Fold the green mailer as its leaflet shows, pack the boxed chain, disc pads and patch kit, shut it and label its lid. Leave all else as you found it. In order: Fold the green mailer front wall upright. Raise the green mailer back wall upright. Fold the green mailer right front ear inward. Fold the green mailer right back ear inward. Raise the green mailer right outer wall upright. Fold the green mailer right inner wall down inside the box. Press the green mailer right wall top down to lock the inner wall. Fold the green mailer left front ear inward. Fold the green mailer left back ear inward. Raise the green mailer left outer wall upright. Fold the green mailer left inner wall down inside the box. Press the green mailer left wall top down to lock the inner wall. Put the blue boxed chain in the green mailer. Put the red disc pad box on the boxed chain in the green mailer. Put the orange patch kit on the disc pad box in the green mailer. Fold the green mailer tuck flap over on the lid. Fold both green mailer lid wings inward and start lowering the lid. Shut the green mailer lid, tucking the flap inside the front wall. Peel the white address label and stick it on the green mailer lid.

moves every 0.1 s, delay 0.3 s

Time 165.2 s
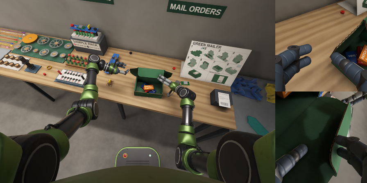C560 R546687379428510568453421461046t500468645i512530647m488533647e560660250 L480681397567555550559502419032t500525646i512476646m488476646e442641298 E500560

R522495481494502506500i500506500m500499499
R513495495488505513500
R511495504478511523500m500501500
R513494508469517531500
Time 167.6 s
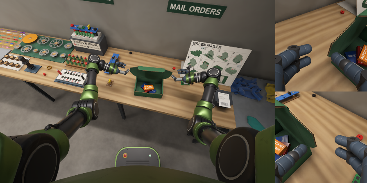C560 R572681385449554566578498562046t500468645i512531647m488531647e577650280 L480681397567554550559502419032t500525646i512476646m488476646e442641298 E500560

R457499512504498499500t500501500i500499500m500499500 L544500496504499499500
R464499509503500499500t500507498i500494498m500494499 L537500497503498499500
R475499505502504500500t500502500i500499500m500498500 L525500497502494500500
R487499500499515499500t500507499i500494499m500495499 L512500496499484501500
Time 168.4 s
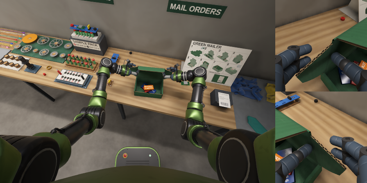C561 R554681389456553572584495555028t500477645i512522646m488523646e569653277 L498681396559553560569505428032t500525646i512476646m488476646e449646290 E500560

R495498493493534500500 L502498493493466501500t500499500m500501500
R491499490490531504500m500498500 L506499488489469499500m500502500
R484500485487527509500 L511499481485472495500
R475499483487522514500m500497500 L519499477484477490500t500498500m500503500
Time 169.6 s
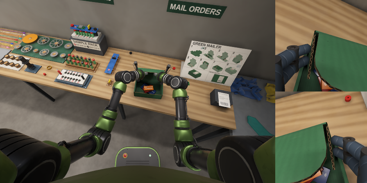C560 R544681381505574567596516475034t500474646i512524646m488526648e559659254 L506681385511574566599484501034t500525646i512475646m488474647e456656267 E500560

Lm500507498
R499500499
hold
L500500499
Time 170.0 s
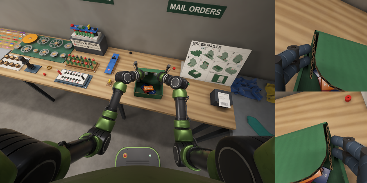C560 R544681381505574567596516475033t500474646i512524646m488524647e559659254 L506681385510574567599484502033t500525646i512476646m488476647e456656266 E500560

Rm500494498
hold
hold
hold
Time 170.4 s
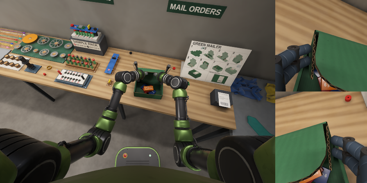C560 R544681381505574567596516475032t500474646i512524646m488524647e559659254 L506681385511574567599484502032t500525646i512476646m488476647e456656266 E500560

Rt500505500i500495500m500498500 Lt500495500i500505500m500502499
Rm500499500 Lm500501500
Rt500505500i500499500m500501500 Lt500495500i500499500m500501500
Rt500505500i500501500m500499500 Lt500495500i500499500m500501500
Rt500505500m500499500 Lt500495500m500501500
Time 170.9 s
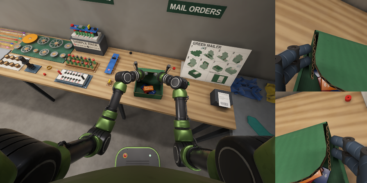C560 R544681381505574567596516475031t500475646i512523646m488523646e559659254 L506681385511574567599484502031t500524646i512476647m488476647e456656266 E500560

Rt500505500m500499500 Lt500495500
Rt500505500 Lt500495500
Rt500505500 Lt500495500
Rt500505500 Lt500495500
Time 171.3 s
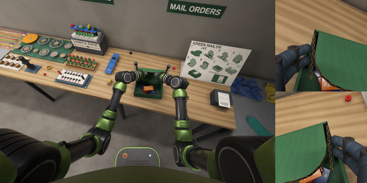C560 R544681381505574567596516475026t500482646i512524647m488525647e559659254 L506681385511574567599484502025t500518646i512476647m488475647e456656267 E500560

Rt500505500 Lt500495500
Rt500505500 Lt500495500
Rt500505500 Lt500499500i500501500
Rt500502499i500496499m500496499 Lt500497498i500505499m500505499
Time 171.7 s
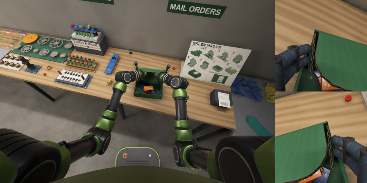C560 R544681381505574567596516476020t500488646i512524647m488526647e559659254 L506681386511574566599484502020t500512646i512476647m488475647e456656267 E500560

Rt500505497i500493498m500493498 Lt500493496i500508498m500508498
Rt500508495i500490497m500489497 Lt500489494i500511497m500512497
Rt500509495i500489497m500489497 Lm500510497
Ri500490497m500490497 Li500510497m500509497
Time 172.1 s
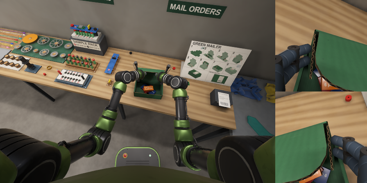C560 R544681381505574567596516476014t500493645i512524647m488526647e559659254 L506681386511574566599485501015t500508645i512476647m488475647e456656267 E500560

Rt500504498m500493498 Lt500497499m500507498
Rt500503499i500491498
hold
Lt500496499
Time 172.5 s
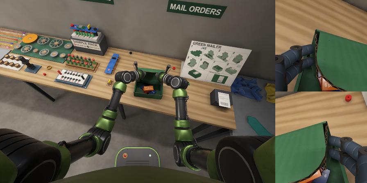C560 R544681381505574567596516475001t500501641i512520646m488518645e559659254 L506681385510574566599485502001t500499641i512481646m488482645e456656266 E500560

Rt500504498i500491497m500493498 Lm500507498
Li500509497
Lt500496498
Li500510497m500508498
hold
R498500496504500500500i500491497 L501501495504500499500
R496504488512500499500 L500506486514500498500
R495509480521499497500 L499510479522501497500
R494513475527499496500 L498511477522501497500
R496515477527500496500i500490497 L498511481519500497500
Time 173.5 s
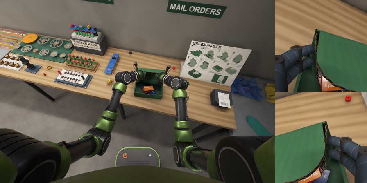C560 R544681380505572569596516476001t500501641i512519646m488518645e559660253 L506681385511572568599484501000t500499641i512481646m488482646e456657266 E500560

R498513483520500497500 L499510486517500497500t500495498
R498512487515500498500 L500512487517500498500
R497514489516500498500 L500513487518501498500
R497516487518500498500m500494499 L500516486519501498500
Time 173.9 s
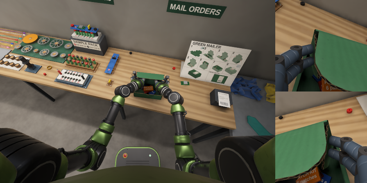C560 R543685374507548587596519482001t500501641i512520646m488518645e559660238 L505685379513552584598481497000t500499642i512480646m488482646e452660253 E500560

R498518487519500498500 L500518486520501497500m500507498
R498519489519500498500 L500519488520500497500t500495497
R499518491519500497500 L499519490521500497500
R500515493516500498500 L498516492518499498500
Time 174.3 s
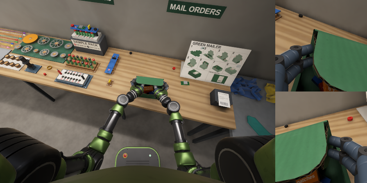C560 R542689370508530595597520486001t500501641i512520646m488518645e560659231 L505689375514532594598480492001t500499642i512480646m488482646e450660246 E500560

hold
hold
R499500500
Rt500505498m500494498
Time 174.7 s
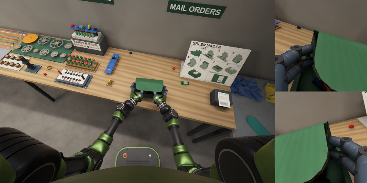C560 R542694367509509599597521490001t500501641i512520646m488517646e560659230 L504694372514509599597480488000t500499642i512480646m488482646e449660244 E500560

hold
Lt500497499i500505499m500504499
Lt500499500i500501500m500501500
Lt500501500i500499500m500499500
Lt500503500i500498500m500497500
Lt500504500i500497500m500497500
L500500500t500512501i500493500m500493500
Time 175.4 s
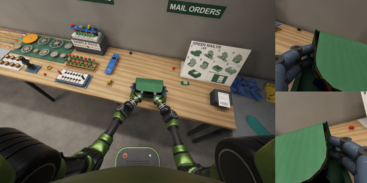C560 R542695367509507599597521490000t500501642i512519646m488518646e560659231 L504695371514507599597480488001t500499642i512480646m488482646e449660245 E500560

Lt500522503i500487500m500488500
Rm500493498 Lt500521503i500488500m500488500
Rt500506497 Li500495500m500491499
Lt500507501i500502500
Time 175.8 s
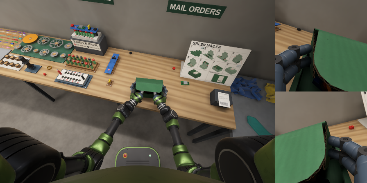C560 R542695367509507599597521490000t500501642i512519646m488518646e559659231 L504695371514507599597480487011t500504642i512475647m488476647e449660245 E500560

L498499493500500499500i500506500
L495499480500500498500t500502500i500507500m500502500
Ri500492498 L493498468500500499500i500506500m500504501
L491496461502501503500i500506500m500506501
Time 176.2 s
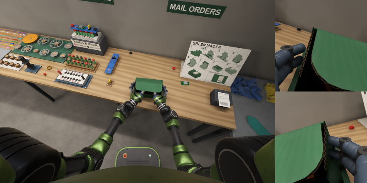C560 R542695367509508599597521490000t500501642i512518646m488518646e559659231 L504695371514507599597480487043t500525645i512467647m488463646e449660245 E500560

L490492460507503512500m500506500
L488486459515508525500m500505500
L488476465520514531500i500501500m500505500
L492467477518521531500i500499500m500505500
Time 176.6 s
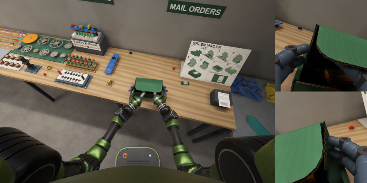C560 R542695367509508599597521490000t500501642i512518646m488518646e559659230 L502694362515507599597480487040t500526645i512473647m488466647e446660236 E500560

L497461490513526529500
L506456505505528532500
L513453516499528536500
L521458527498526542500
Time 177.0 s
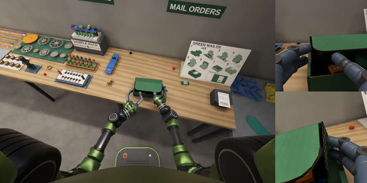C560 R542695367509507599597521490000t500501642i512517646m488518646e560659231 L499686350529495595595516472036t500526645i512475647m488472647e443658224 E500560

L529470536502524547500
L536484541507525548500
Rm500491497 L538495542508528546500
L532502533506526538500
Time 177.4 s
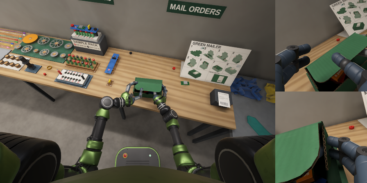C560 R542695367509507599597520490000t500501642i512517646m488518646e560659231 L505671353560511579565552444035t500527645i512474647m488474647e447660234 E500560

L522505520504520527500
L511511502502512515500
L502518486
L497518481500501501500
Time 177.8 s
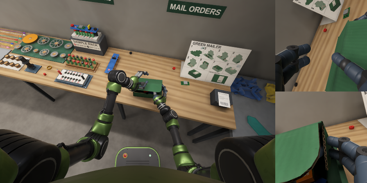C560 R542695367509508599597520490000t500501642i512517646m488518646e559659230 L517668367568542560507578438035t500527645i512474647m488474647e455657265 E500560

L497511486
L499503495
hold
hold
